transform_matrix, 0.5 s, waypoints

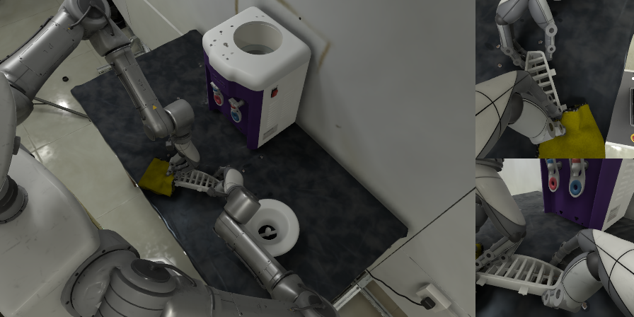R 481 -26 29, -21 54 -82, 93 36 0, 38, tips 14 23 134, 24 79 136, 6 75 135, -12 70 131. L 416 89 50, -55 32 -77, -42 69 59, 1, tips 16 -35 136, 25 -52 135, 7 -52 136, -11 -50 131. Base. Camera 100 -424 1088, 41 32 -85, 64 -77 1
right matrix: -0.297 0.932 -0.206 0.481 0.763 0.362 0.536 -0.026 0.574 0.002 -0.819 0.029; gripper: 0.038; thumb: 0.014 0.023 0.134; index: 0.024 0.079 0.136; middle: 0.006 0.075 0.135; ring: -0.012 0.070 0.131
left matrix: -0.718 -0.424 -0.553 0.416 -0.652 0.688 0.319 0.089 0.245 0.589 -0.770 0.050; gripper: 0.001; thumb: 0.016 -0.035 0.136; index: 0.025 -0.052 0.135; middle: 0.007 -0.052 0.136; ring: -0.011 -0.050 0.131
base: 0.000 0.000 0.000

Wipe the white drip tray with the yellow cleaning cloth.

right matrix: -0.300 0.931 -0.207 0.481 0.763 0.364 0.534 -0.027 0.573 0.002 -0.820 0.028; gripper: 0.023; thumb: 0.011 0.040 0.130; index: 0.024 0.067 0.133; middle: 0.007 0.071 0.134; ring: -0.011 0.069 0.131
left matrix: -0.717 -0.420 -0.556 0.408 -0.652 0.687 0.321 0.091 0.247 0.592 -0.767 0.046; gripper: 0.000; thumb: 0.021 -0.076 0.117; index: 0.019 -0.031 0.125; middle: 0.005 -0.041 0.130; ring: -0.011 -0.051 0.132
